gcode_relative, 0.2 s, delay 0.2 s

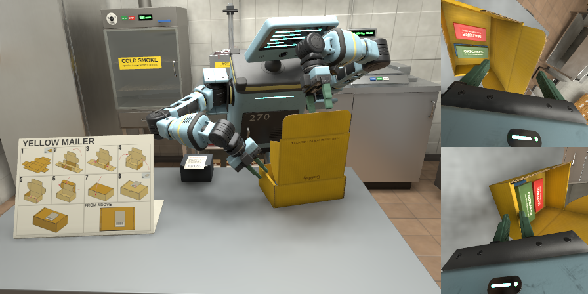R 515 -132 87, -5 65 -76, -7 75 65, 21. L 565 41 315, 50 4 -87, 86 7 50, 100. Base. Camera 1484 -357 583, -92 8 -37, 10 99 -4

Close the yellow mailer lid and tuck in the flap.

T1 G91 G1 X0.0 Y0.0 Z0.0 A0.0 B0.0 C0.0 S20.4
T2 G91 G1 X2.0 Y0.2 Z-2.9 A0.0 B0.0 C0.5 S100.2
